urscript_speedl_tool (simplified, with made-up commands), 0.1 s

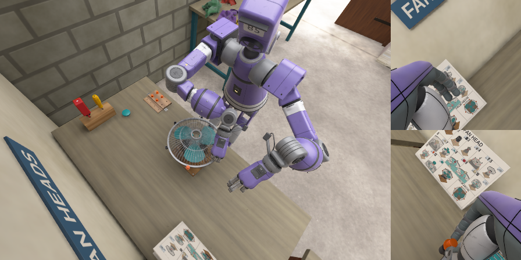R 176 833 337, 0 100 -3, -33 -3 -94, 3, tips 15 34 124, 16 59 125, 6 44 67, -10 42 60. L 218 681 181, -9 99 -5, 85 10 51, 64, tips 15 -7 124, 24 -86 125, 7 -87 125, -10 -40 66. Base. Camera 1040, 7 86 50, 100 -8 0

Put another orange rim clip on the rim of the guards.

right: speedl(in_tool([-0.002, 0.005, 0.027, 0.00, 0.00, 0.00]), a=5)
right: rq_move(255)
right: set_thumb([0.000, 0.000, 0.000])
right: set_index([0.000, 0.000, 0.000])
right: set_middle([0.000, 0.000, 0.000])
right: set_ring([0.000, 0.000, 0.000])
left: speedl(in_tool([0.000, 0.000, 0.000, 0.00, 0.00, 0.00]), a=5)
left: rq_move(83)
left: set_thumb([0.000, 0.000, 0.000])
left: set_index([0.000, 0.000, 0.000])
left: set_middle([0.000, 0.000, 0.000])
left: set_ring([0.000, 0.000, 0.000])
set_base([0.000, 0.000, 0.00])
